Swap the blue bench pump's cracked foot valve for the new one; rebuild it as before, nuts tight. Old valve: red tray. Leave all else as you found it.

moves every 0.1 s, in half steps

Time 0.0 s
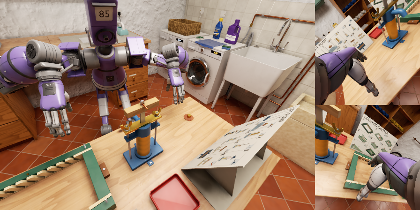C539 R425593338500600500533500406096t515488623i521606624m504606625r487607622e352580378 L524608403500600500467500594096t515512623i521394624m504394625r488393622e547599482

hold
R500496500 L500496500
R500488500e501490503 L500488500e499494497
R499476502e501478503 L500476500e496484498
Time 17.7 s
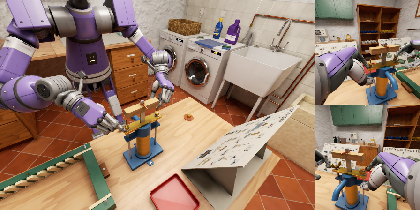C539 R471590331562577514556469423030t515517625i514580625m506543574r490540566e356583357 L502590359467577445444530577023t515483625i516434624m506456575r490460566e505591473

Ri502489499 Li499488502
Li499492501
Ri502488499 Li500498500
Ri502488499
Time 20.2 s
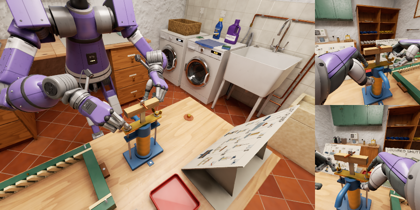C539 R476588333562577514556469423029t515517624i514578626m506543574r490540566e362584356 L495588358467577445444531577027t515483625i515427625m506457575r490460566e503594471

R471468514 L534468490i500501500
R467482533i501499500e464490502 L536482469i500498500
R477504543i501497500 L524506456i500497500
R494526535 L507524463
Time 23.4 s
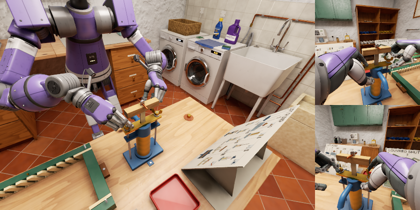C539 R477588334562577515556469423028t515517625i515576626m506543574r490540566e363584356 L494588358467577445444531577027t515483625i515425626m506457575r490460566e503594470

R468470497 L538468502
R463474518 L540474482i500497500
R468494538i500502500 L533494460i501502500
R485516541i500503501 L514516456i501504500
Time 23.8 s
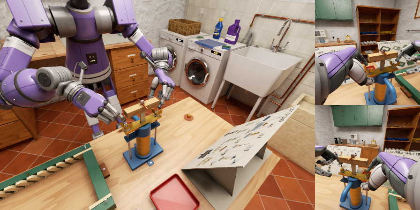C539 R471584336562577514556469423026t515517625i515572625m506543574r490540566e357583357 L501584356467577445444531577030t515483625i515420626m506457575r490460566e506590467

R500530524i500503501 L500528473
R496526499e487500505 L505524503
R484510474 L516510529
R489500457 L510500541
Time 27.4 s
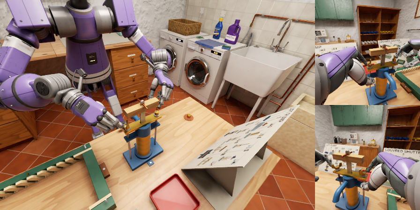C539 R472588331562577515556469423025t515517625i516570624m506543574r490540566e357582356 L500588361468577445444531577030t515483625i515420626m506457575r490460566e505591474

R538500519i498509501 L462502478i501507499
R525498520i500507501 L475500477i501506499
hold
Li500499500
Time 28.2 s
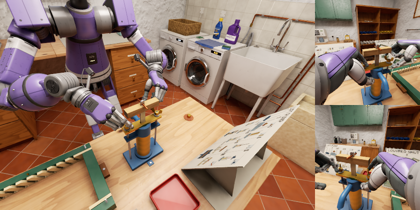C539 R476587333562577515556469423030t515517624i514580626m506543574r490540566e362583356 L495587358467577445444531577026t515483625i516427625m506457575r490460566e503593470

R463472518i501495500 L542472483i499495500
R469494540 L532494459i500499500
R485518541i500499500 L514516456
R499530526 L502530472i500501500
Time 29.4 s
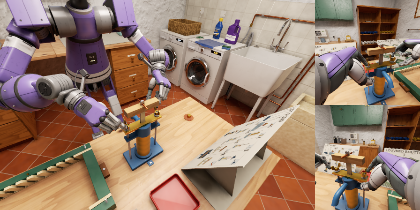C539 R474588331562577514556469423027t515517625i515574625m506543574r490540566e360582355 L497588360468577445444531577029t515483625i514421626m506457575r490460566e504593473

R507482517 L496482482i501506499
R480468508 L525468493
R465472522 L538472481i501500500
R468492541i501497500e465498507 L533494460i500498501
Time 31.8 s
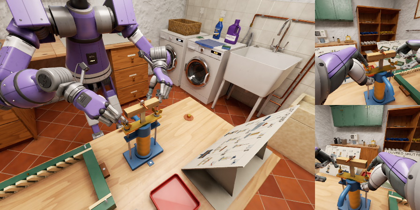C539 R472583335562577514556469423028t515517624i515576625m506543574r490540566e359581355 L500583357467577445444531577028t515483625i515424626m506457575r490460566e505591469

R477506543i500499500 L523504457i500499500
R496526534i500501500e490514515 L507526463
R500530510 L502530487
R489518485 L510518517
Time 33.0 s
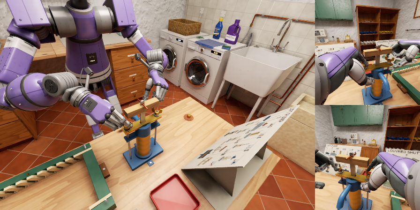C539 R476586333562577515556469423028t515517625i515577625m506543574r490540566e362583355 L496586358467577445444531577028t515483625i515424626m506457575r490460566e503593470

R469470510 L536470491
R464482533 L538482471
R476506544 L523506457
R495526535 L505526462
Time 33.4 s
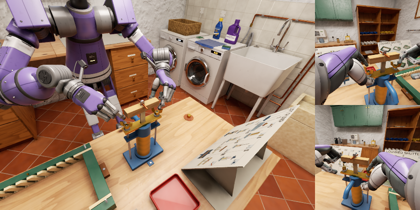C539 R470584339562577514556469423028t515517625i515577625m506543574r490540566e356582356 L502584352467577445444531577028t515483625i515424626m506457575r490460566e506590465

R500530510 L502530487
R489516485e482490497 L512518518
R482504470 L518502530
R486500471 L513500526
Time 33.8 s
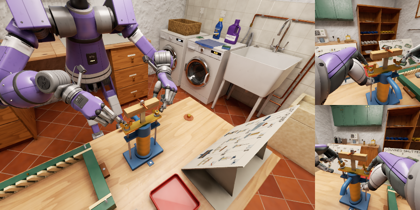C539 R468587337562577515556469423028t515517625i515577625m506543574r490540566e353582357 L504587355467577445444531577028t515483625i516424626m506457575r490460566e506590468

R496500485 L505500513
R499500492
L502500501
hold
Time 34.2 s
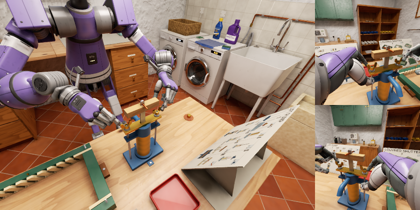C539 R468587335562577515556469423028t515517625i515577625m506543574r490540566e352581356 L505587356467577445444531577028t515483625i516424626m506457575r490460566e506590470

hold
R488486499t500505500i500496500 L504500491t500495500i500506500
R479472495 L507500483502498501500
R487472484t500505500i500496500 L507498483511492505500t500495500i500506500
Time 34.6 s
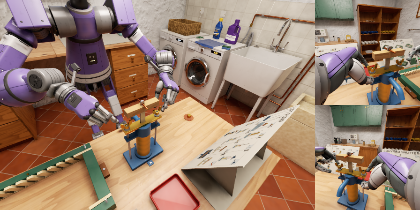C539 R466585334562577514556469423024t515520625i516574625m506543574r490540566e350579356 L505587355467577445444531577022t515480625i516429626m506457575r490460566e506590468

R507484473500502503500t500505500i500496500 L504496488523486509500t500495500
R533494464509506511500i499496500 L503494490527482510500t500492498i500509498m500500499
R547498462517510522500t500501500i499500500 L503494490529482511500t499498500i499501500
R538502478520512524500t500509498i501491498m500500499r500500499 L501494491528482512500
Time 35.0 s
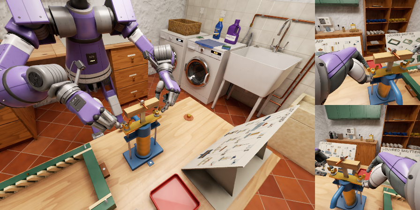C539 R472583327555581518555481419017t516525625i515571625m506543574r490540566e359577351 L506587352467584457432510573014t515474624i515434625m506457574r490460566e507587458

R522510496518512523500t499501500i500498500m500501500r501500500 L502494494526482511500t500502501
R514514505518512523500t500506499i501494499m500500499r500500499 L500494497518488506500i500499500m500500501
R511514505517510522500t499496501i499502501m500500501r500500501
R507510505510506514500 L501500498502500501500
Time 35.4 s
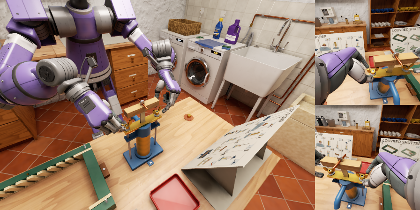C539 R474586328544586525550499413012t515528624i515567625m506543574r490540566e370574348 L506586352466587464427500568016t515475625i515432626m506457575r490460566e508584451

R503504502
Rt500499500i500501500 L500498500500500500500
hold
Rt500504500i500497500 Lt500496500i500503500
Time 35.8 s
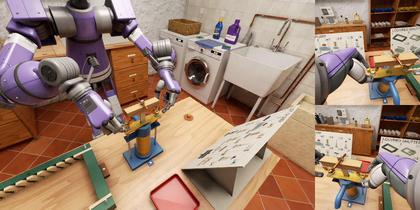C539 R474586328543587525549500413015t515526625i515568625m506543574r490540566e371574348 L506586352466587464427500568016t515475625i515432626m506457575r490460566e508584451

Rt501506500i500495500 L500502500t500493500i500506500
Rt500506500
Rt500505500i500495500 Lt500494500i501506500
Rt500505500i500495500 Lt500494500i501506500
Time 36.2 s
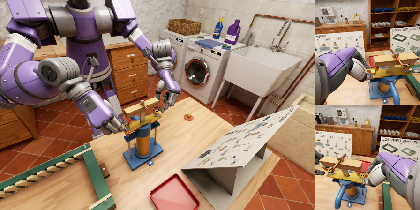C539 R474586328543587524550500413005t515533625i515562626m506543574r490540566e371574348 L506586352466587464427500568004t515467625i516439626m506457575r490460566e508584451

Rt500505500i500495500 Lt500494500i501506500
Rt500505500i501495500 Lt500494500i500506500
Rt500505500i501495500 Lt500494500i501506500
Rt500505500i501495500
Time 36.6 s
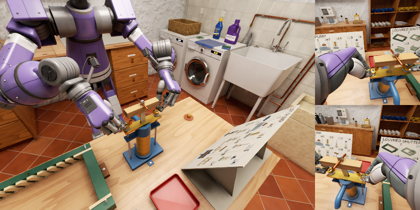C539 R474586328543587524550500413000t515539625i516556626m506543574r490540566e371574348 L506586352466587464427500568000t515461625i516445627m506457575r490460566e508584451

Rt500505500i501494500 Lt500494497i501507497m500500499
Rt500504499i500496499 Lt501489495i502512495m500500497r500500497
Rt501509496i501491496m500500498r500500498 Lt501485494i502515493
Rt501514494i502487494m500500497r500500497 Lm500500497r500500497
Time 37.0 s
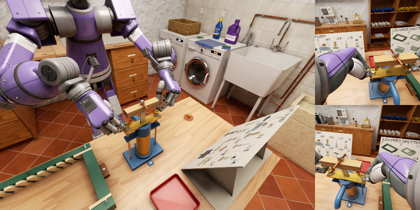C539 R474586328543587524549500413000t515540624i516555626m506544573r490540565e371574348 L506586352466587464427500568000t515460624i516446625m506456572r490460563e508584451

Rt502515494i503486494m500500497r500500497 Lt501486495m500500497r500500497
Rt501514495m500500497r500500497 Lm500500497
Rm500500497r500500497 Lm500500497r500500497
Ri501485494m500500497r500500497
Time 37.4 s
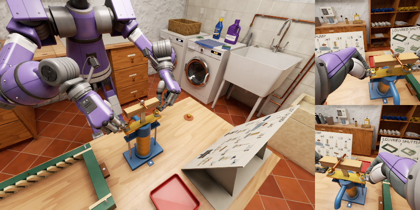C539 R474586328543587524549500413000t515541624i517555626m506544569r490540561e371574348 L506586352466587464427500568000t515460624i516446625m506456568r490460560e508584451

Rm500500497r500500497 Lm500500497r500499497
hold
Rt502514495m500500497r500501497 Lm500500497r500499498
hold
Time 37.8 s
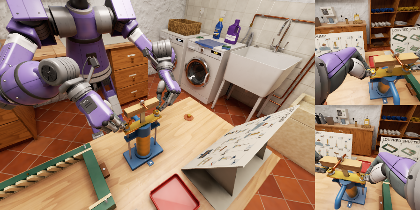C539 R474586328543587524549500413000t515541624i516555625m506544566r490541558e371574348 L506586352466587464427500568000t515460624i516446625m506456565r490459557e508584451

R500494500m500500497r500501498 L500494500
R500482500 L500484500m500499498r500498499
R489478495500498500500m500501498r500502499 L507478507500504500500
R470482486500492500500 L517480517500510500500
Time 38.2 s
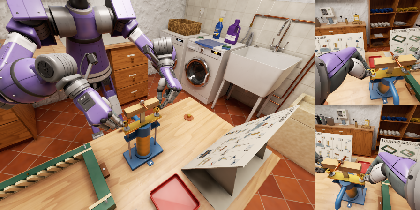C539 R473583328543587525550500414000t515541624i516555625m506545563r490543556e371573347 L507583353465587464428500570000t515460624i516446625m506455563r490457556e509583450

R455508480500482500500 L531494529500520500500
R446542483500472500500 L535510537500530500500
R453574494500468500500 L529538538500534500500
R469598510502468501500e456518520 L511570533500532500500
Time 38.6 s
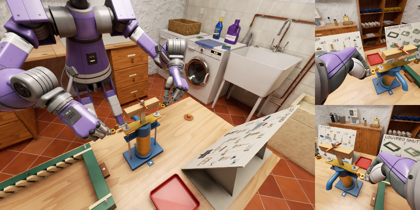C539 R463593326537587532566500425000t515541624i516555625m506545563r490543556e360573349 L513588360459587472444500583000t515460624i516446625m506455563r490457556e513582459

R487610522503470500500e475526521 L494594523499530502500
R491616526501470498500 L484606518499528502500
R491618526500470500500 L481610516500528500500
R491612526500470500500 L480606515500528500500t503487495
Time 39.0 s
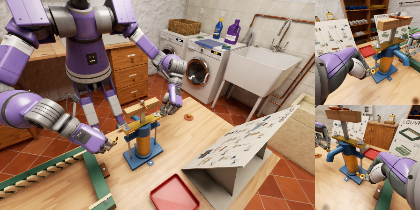C539 R461616331530587540581500441000t515541624i516555625m506545563r490543556e357579353 L509609364454587481462500593000t515460624i516446625m506455563r490457556e509587466

R492602521500474500500 L481602513500526500500
R496586517500480500500 L480604515500526500500
R497562510498488499500 L484588513500522500500
R498546506 L490568507500516500500
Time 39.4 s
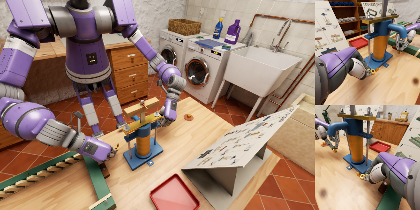C539 R459632334525586544587500452000t515541624i516555625m506545563r490543556e360584357 L506628367451586489478500598000t515460624i516446625m506455563r490457556e505592468

R498540503 L493550503500508500500
R500538500 L496540502
R500528500 L499534502
R500514500 L500534500
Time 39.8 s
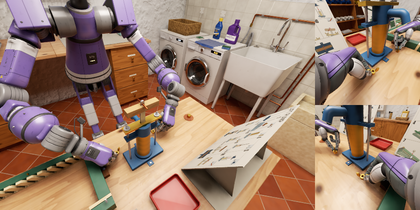C539 R459639334525587544587500451000t515541624i516555625m506545563r490543556e361587359 L505637368451586490481500598000t515460624i516446625m506455563r490457556e502594467

L500528500
hold
hold
hold
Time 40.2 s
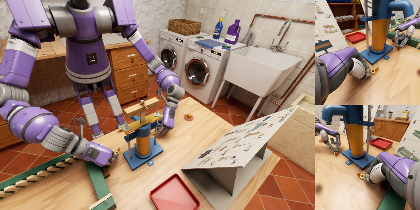C539 R459639334525587544587500451000t515541624i516555625m506545563r490543556e361587359 L505639368451586490481500598000t515460624i516446625m506455563r490457556e501594466

hold
Rt502510496i502489496 Lt502490496i502510496
Rt501504499i501496499 Lt501496499i501503499
Rt500499500i500501500 Lt500501500i500499500
Rt500499500i500501500 Lt500501500
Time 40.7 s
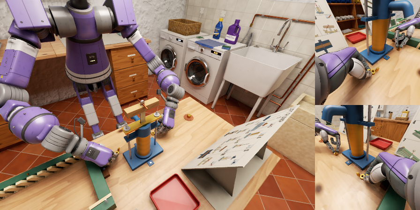C539 R459639334525587544587500451000t515539624i516556626m506545563r490543556e361587359 L505639368451587490481500598000t515461624i516445626m506455563r490457556e501594466

Rt500498500i500502500 Lt500502500i499499500
Rt500498500i499502500 Lt500502500i499498500
Rt500494500i499505500m500500502r500499502 Lt500506500i499494500m500500502r500501502
Rt500489500i499510500m500501504r500499505 Lt500511500i499489500r500501505
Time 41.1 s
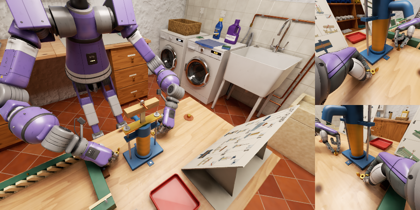C539 R459639334525587544587500451002t515535624i516560626m506545564r490542557e361587359 L505639368451586490481500598003t515466624i516441625m507455564r490457557e501594466

Rt500485500i499515500m500500505r500497506 Lt500515500i499485500m500501507r500501505
Rt500484500i499515500m500499507r500498506 Lt500515500i499485500m500501504r500501505
Rr500499505 Li500490500m500501506r500501505
Rm500500502 Lm500500505r500501504
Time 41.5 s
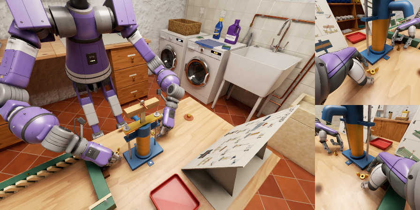C539 R459639334525587544587500451027t515518624i515576626m506544572r490540565e361587359 L505639368451586490481500598027t515482624i515424626m507457571r490459564e501594466

Rm500500502r500500502 Lr500501503
Rm500499503 Lm500500502
R500496500 L500496500
R500476500 L500478500
R498454496500502500500 L504456501500498500500m500500501
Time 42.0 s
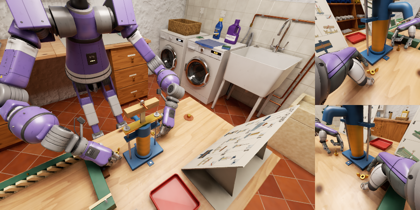C539 R459638334525587544587500451028t515517624i514577626m506543574r490540566e361587359 L505638368451586490481500598028t515483624i515424626m507457574r490460566e502594466

R495446487500512500500 L514444500500488500500
R493446478500522500500 L524446500500478500500
R491450471500528500500 L530452499500472500500
R492458470500528500500e479482492 L530458499500472500500
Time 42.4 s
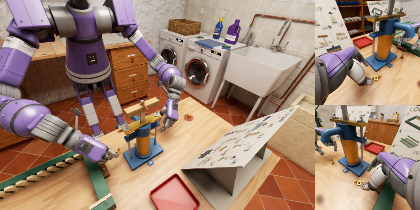C539 R458626330530587540580500440028t515517624i514577626m506543574r490540566e356583357 L509627367453587484468500595028t515483624i515424626m507457575r490460566e505592470

R496476482500518500500 L519474501500482500500
L507492500
R500500500 L500502500500498500500
R500500500500500500500
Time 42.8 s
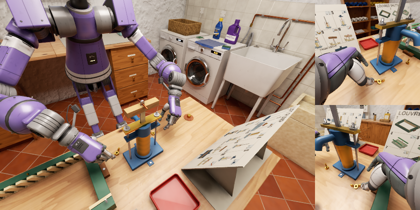C539 R458623328533587537575500434028t515517624i514577626m506543574r490540566e355582356 L512623367454587480460500592028t515483624i515424626m507457575r490460566e505591471

hold
R500500500
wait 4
L498500499
hold
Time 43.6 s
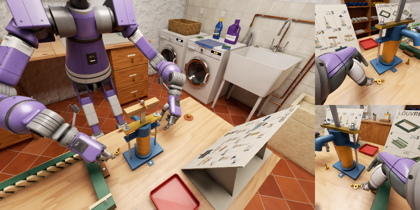C539 R458623328533587537575500434028t515517624i514577626m506543574r490540566e355582356 L512624367454587480460500592028t515483624i515424626m507457575r490460566e505592471

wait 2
Ri501501500
Rt500493501i501508501m499501511
Rt500483501i504517501m498513533
Rt500476499i505523499m499544546
